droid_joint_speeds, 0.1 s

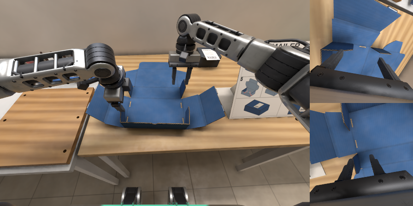R joints 78 15 -77 57 84 -101 42, 522 -110 108, -22 1 -98, 1 100 1, 46. L joints 74 40 -83 118 60 -88 -14, 434 123 111, 32 0 -95, 95 0 32, 98. Torso joints 409. Base. Head 0 52. Camera 114 -1 475, 62 0 -79, 0 -100 0

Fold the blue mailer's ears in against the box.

[0.09, -0.34, -0.04, -1.02, -0.06, -0.03, -0.66, 0.59, 0.00, 0.00, 0.00, 0.00, 0.00, 0.00, 0.00, 0.09, 0.000, 0.000, 0.000, 0.00, 0.00, 0.00]
